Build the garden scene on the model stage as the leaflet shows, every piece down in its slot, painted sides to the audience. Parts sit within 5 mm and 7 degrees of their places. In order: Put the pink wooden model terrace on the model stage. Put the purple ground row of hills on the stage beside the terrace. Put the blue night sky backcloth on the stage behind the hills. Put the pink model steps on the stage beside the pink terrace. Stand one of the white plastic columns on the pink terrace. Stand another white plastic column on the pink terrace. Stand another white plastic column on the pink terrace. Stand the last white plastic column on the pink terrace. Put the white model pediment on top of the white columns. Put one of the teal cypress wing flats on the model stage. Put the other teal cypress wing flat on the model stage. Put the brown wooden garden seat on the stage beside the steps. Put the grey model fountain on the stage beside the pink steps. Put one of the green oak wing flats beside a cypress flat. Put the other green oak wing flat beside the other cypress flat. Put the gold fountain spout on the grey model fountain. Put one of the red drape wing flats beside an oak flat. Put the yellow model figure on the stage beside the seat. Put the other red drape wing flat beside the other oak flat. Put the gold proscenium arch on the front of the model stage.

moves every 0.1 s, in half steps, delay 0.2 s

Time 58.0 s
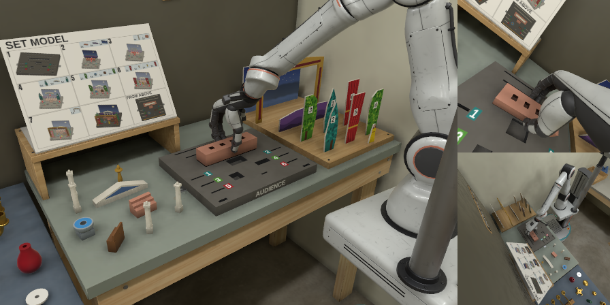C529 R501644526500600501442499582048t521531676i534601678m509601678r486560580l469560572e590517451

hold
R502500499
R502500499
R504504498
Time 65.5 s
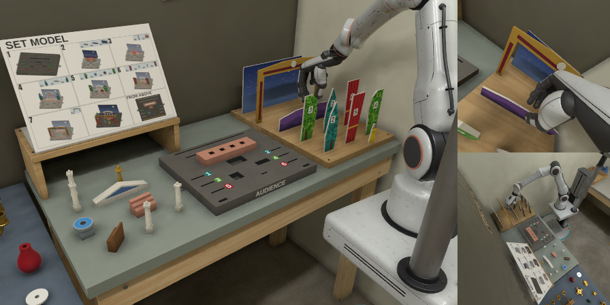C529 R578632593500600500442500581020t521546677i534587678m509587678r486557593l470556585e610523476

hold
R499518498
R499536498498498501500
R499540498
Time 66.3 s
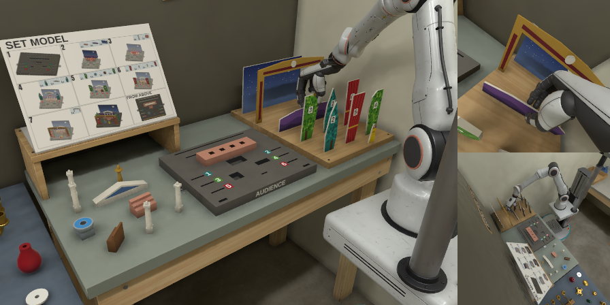C529 R577640592499600499441500581020t521546677i534587678m509587678r486557593l470556585e610525480

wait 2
Rt500506500i500495500m500495500
hold
Rt500505500i500495500m500494500
Rt500505500i500495500m500494500
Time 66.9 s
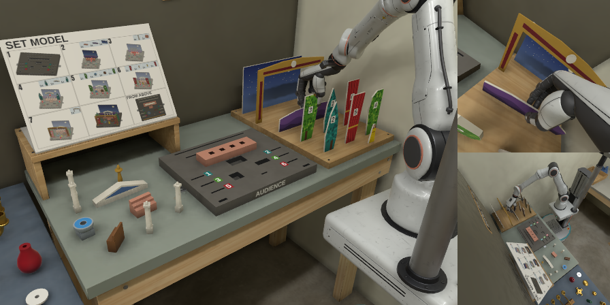C529 R577640593499600499441500581012t521550677i534583678m509583678r486557593l470556585e610525480

Rt500505500i500495500m500494500
Rt500505500i500494500m500494500
Rt500500499i500494500m500499500
Rt500507498i499498499m500497498l500500499
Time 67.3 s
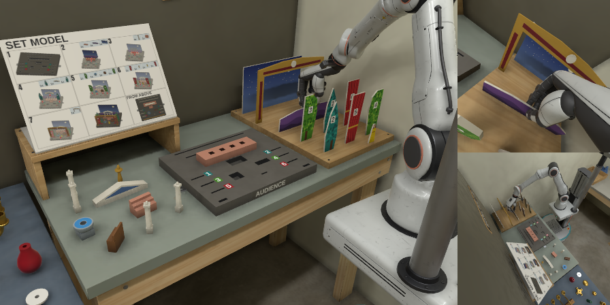C529 R577640593499600499441500581002t522554677i534578679m509577679r486557593l470556585e610525480

Rt501514495i499497497m499495496r500500496l501500496
Rt502519494i498495497m499493496
R501488497i498493497m499492496r500500496l501501496
R501470497t502515495r500500496l501501496
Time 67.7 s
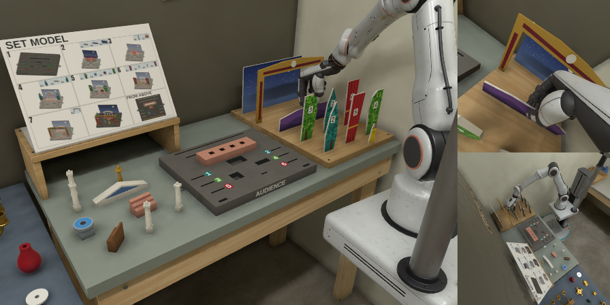C529 R577640593499600499441500581000t521556676i534577678m509577678r486557590l470556582e610525480

R496446496r500500496
R487426491r500501496l500501497
R465426475r499501496l500501497
R436442454502500499500
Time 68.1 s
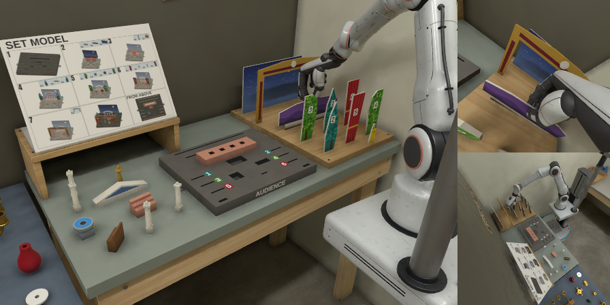C529 R576630592499600499441500581000t522556676i533577678m509577678r487557586l470557578e610523475

R413468439t501515495r499501496l500501497
R403486432501500502500
R402498431501500502500
R402500431r500502499l500501498
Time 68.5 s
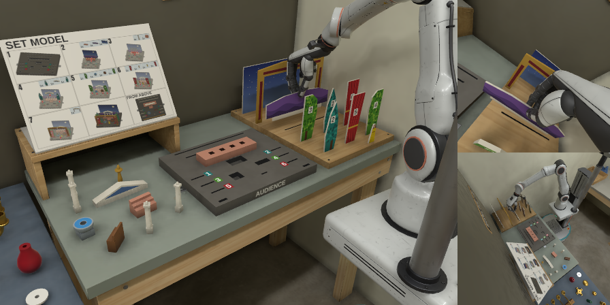C529 R559622580499600501442499581000t522556676i533577678m509577678r486558581l469558574e606518464

R400500432501498502500
R403500432502498504500
R403500432r500502499
R402498431
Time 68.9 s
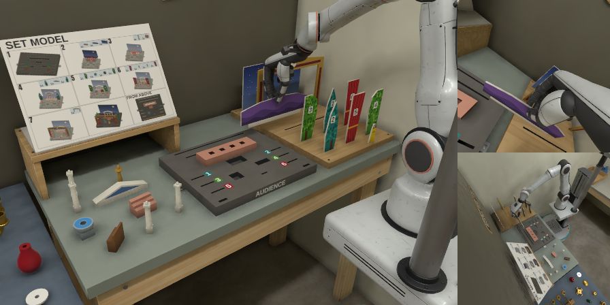C529 R537622566499600502441498581000t522556676i533577678m509577678r486560580l469559572e603516456

R402500431500500504500
R402500431
R402500431
R401500429501500502500
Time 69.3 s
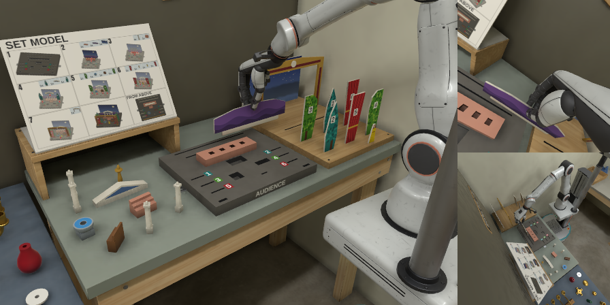C529 R516623552498600503441496581000t522556676i533577678m509577678r486561579l469559572e599516453

R412510437
R426526448
R450538463
R477540480500498504500
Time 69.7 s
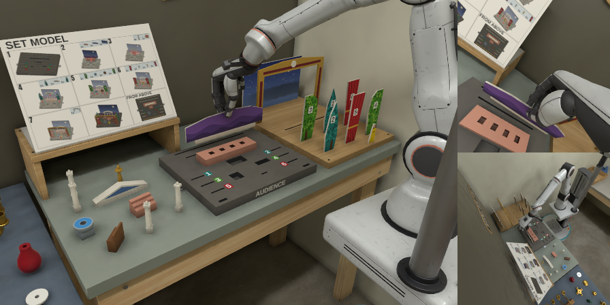C529 R496625539499600504442496581000t522556676i533577678m509577678r486561579l469559572e592517452

R497530495t500515495m500493497
R504512500499500503500
hold
hold
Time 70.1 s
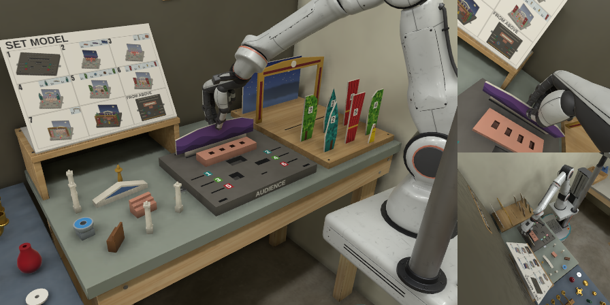C529 R492632537497600504441495581000t522556676i533577678m509577678r486561579l469559572e588519454

hold
hold
R504498500
R505498502
hold
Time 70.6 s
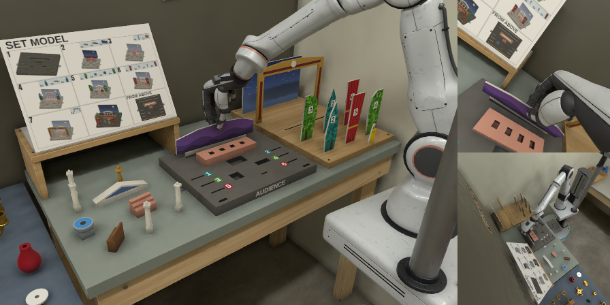C529 R493632537497600504441495581000t522556676i533577678m509577678r486561579l469559572e588519454

hold
R502498499
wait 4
Rt501516494m499492496
R502498499497500499500
R503500501
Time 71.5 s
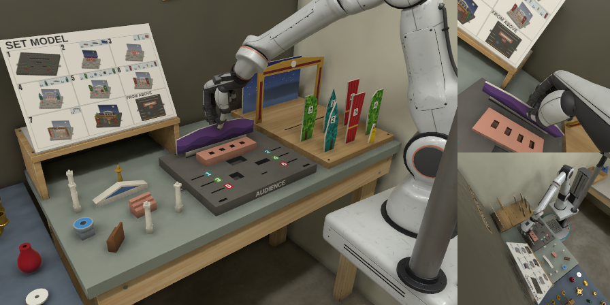C529 R493632537497600504441495581000t522556676i533577678m509577678r486561579l469559572e588519454

R503500501496498500500
R503500501495498498500
R501498502495500498500
R500498500496498500500
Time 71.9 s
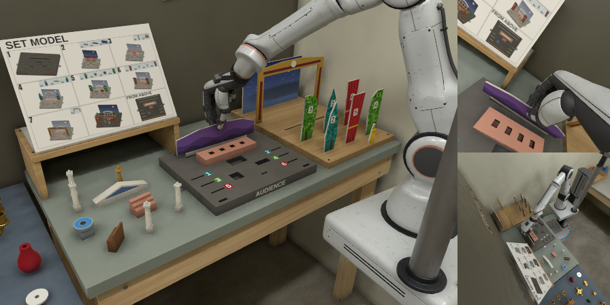C529 R493633537498600501441498580000t522556676i533577678m509577678r486561579l469559572e588519455

R502500499496498500500
R503500501
R503500501497500499500
R502502499496498497500
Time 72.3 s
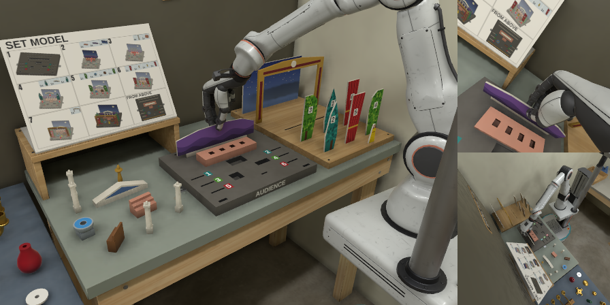C529 R492633537499600498440501580000t522556676i533577678m509576677r486561579l469559572e587520456

hold
R504504498
R504506498
R504508498
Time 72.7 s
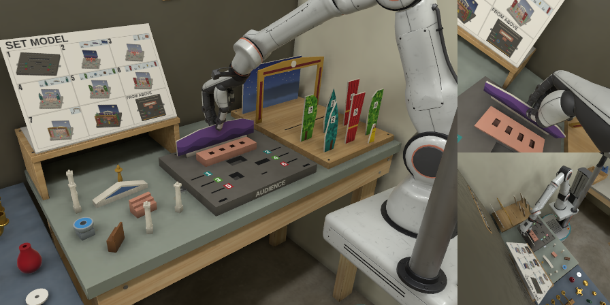C529 R492633537500600496439503579000t522556676i533577678m509576677r486561579l469559572e587520457

hold
R504512498
R502498499500500500500
hold
hold
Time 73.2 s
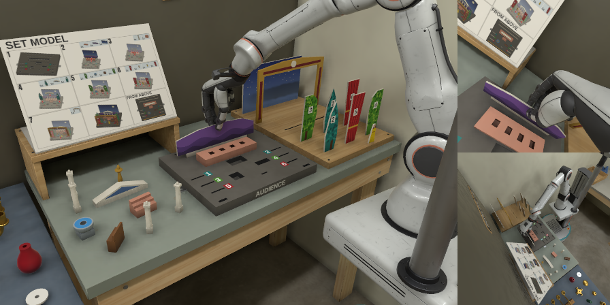C529 R492633537500600496439503579000t522556676i533577678m509576677r486561579l469559572e587520457

hold
hold
R504494498504500503500
R504490496504498504500
R505490493507498505500
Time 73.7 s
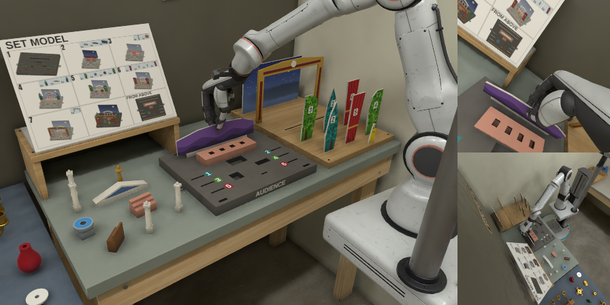C529 R492633537499600497439502579000t522556676i533577678m509576677r486561579l469559572e587520457

R506492495508498507500
hold
hold
hold
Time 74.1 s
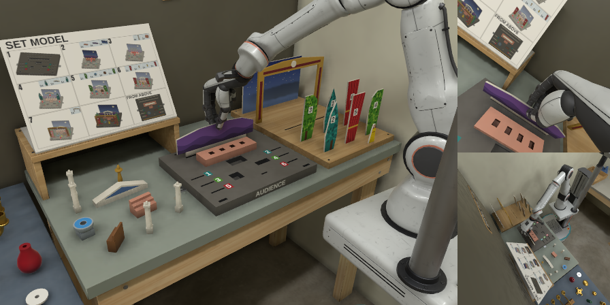C529 R493631536495600502438496578000t522556676i533577678m509576677r486561579l469559572e589518454

R502498499
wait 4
R504502498503500501500
R503506496504502500500
hold
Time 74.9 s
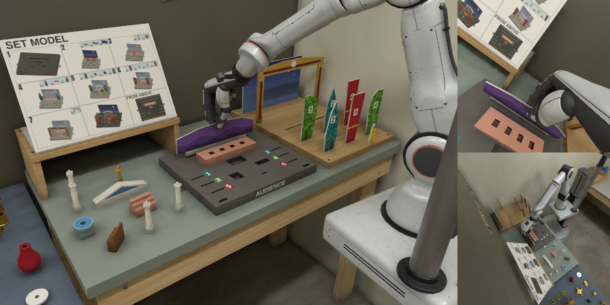C529 R493632536495600502438496579000t522556676i533577678m509576677r486561579l469559572e589518454

R502500499
R503502501
hold
R502502499
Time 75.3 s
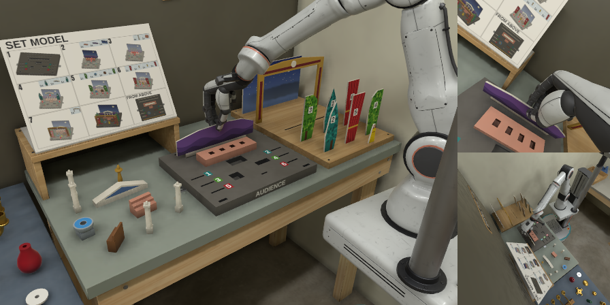C529 R493633536496600504439494579000t522556676i533577678m509576677r486561579l469559572e589519454

R504502498
R504506498
R502508499
R502510499
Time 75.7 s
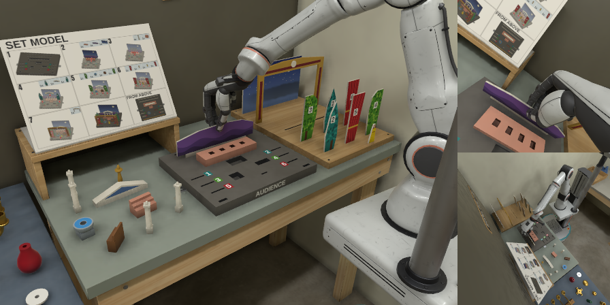C529 R493634536495600504439494579000t522556676i533577678m509576677r486561579l469559572e589519455

R501512497
R501512497
R502498499
hold
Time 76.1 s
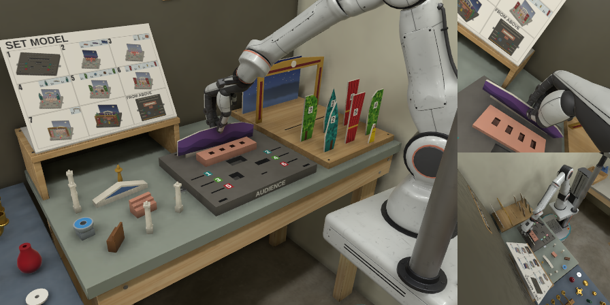C529 R493635537495600504439494579000t521556676i533577678m509576677r486561579l469559572e588519455

hold
hold
hold
R502498499
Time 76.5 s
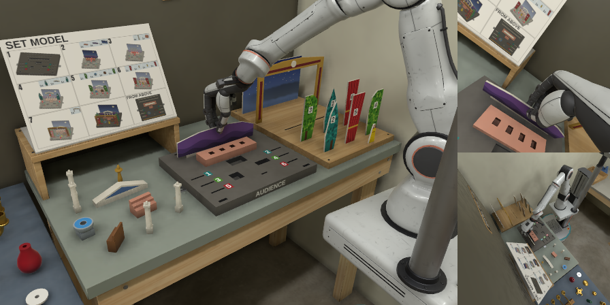C529 R493635537496600504439494579000t521556676i533577678m509576677r486561579l469559572e588519455

R501502497502500499500
R500506496503500496500
R500508496
R501504497
R502502499
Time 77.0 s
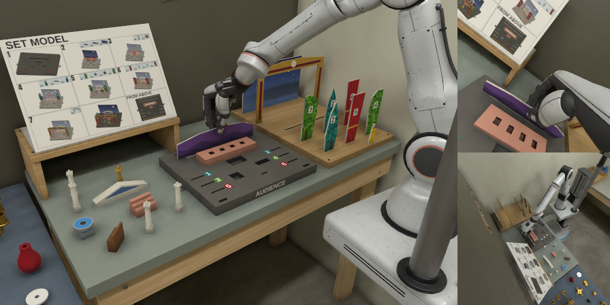C529 R493636536497600505439495579000t521556676i533577678m509576677r486561579l469559572e587519455

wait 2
Rt501513496i499494498m500494497
Rt500505498i500497499m500497499
Rt500499500i500501500m500501500
Rt500499500
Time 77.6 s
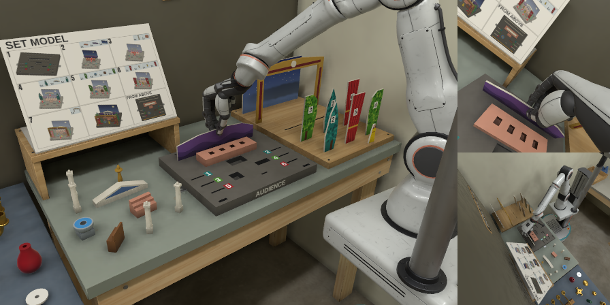C529 R493637536497600505439494579000t522556676i533577678m509577678r486561579l469559572e587519455

Rt500499500i500502500m500502500
Rt500498500i500502500m500502500
Rt500496500i500505500m500505500r500500501l500500501
Rt500493500i500507500m500508500r500499502l500499502
Rr500497509l501497507
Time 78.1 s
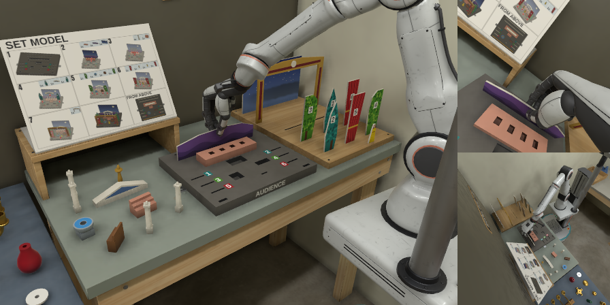C529 R493637536497600505439495579006t521553676i533580678m509579678r486561579l469559572e587519455

Rr500498506l501498505
Rr500496506l501498507
Rr500497505l501499506
R504496498l501499505
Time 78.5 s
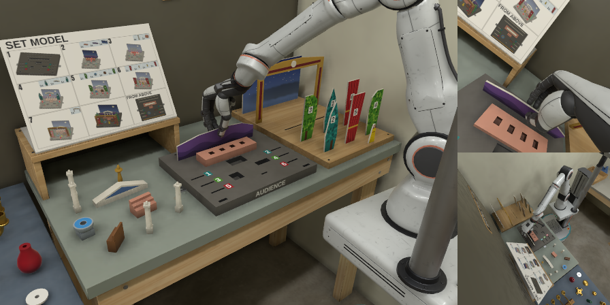C529 R493637536497600505439495579019t521547676i533587678m509587678r486558587l469557578e587519455

Rr500500503
R503494501r500501502l500500501
R503476501
R503450501r500501502
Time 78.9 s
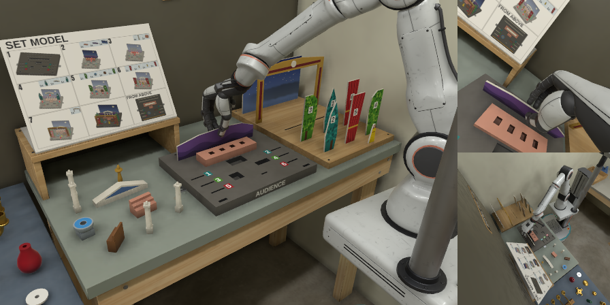C529 R493637536497600505439495579019t521546676i533587678m509587678r486556592l470556584e587519455

R508418512503500501500
R517400529504500498500
R532406555504502496500
R544426579505502493500
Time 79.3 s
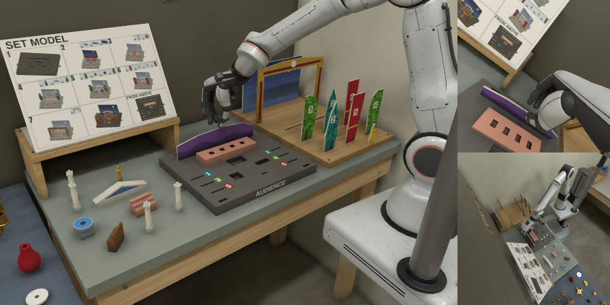C529 R494624538497600506439493579019t521546676i533587678m509587678r486557594l469556584e593517452

R553446596507502492500
R556456602509502491500
R556460602509502491500
R556458602509502491500
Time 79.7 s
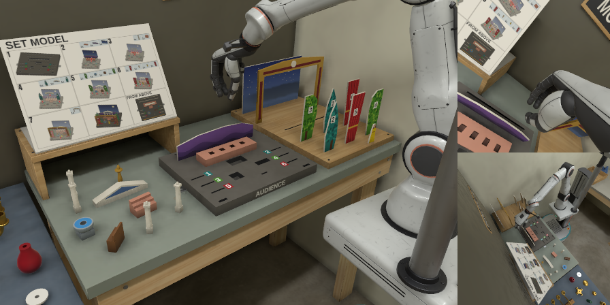C529 R504609556502599510439493579019t521546676i533587678m509587678r486557594l469556584e594517455

R556458602510502493500
R557458604512504492500
R555460600512504492500
R555458600509502491500
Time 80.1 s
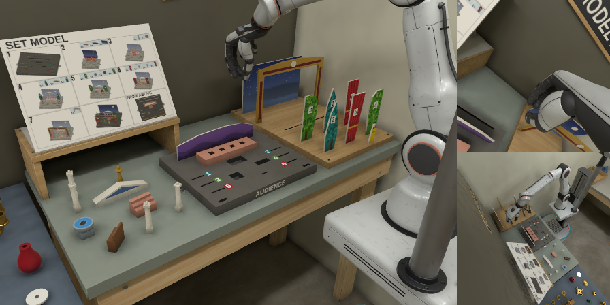C529 R516600578508598515440493580019t521546676i533587678m509587678r486557594l469556584e593520464

R555458600509502491500
R557458604512502492500
R555460600512502492500
R556460602512502492500
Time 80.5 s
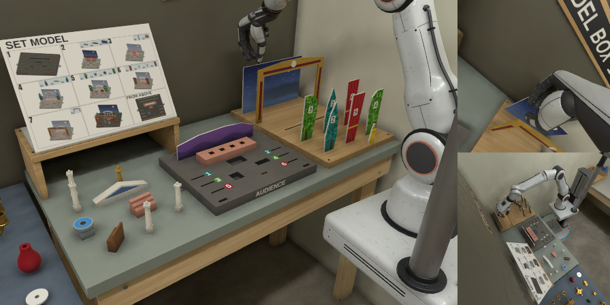C529 R528592601515597520441492580019t521546676i533587678m509587678r486557594l469556584e592526475

R556470602512504492500
R557482604512504492500
R543524581508502494500
R529570557507500496500
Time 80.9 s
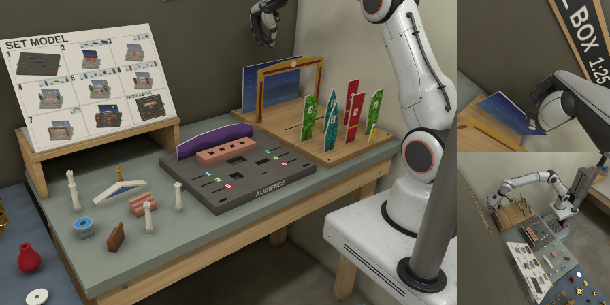C529 R541584623521594526442491581019t521546676i533587678m509587678r486557594l469556584e591536490

R515584530505500497500
R505568509
R498538496
R497512495
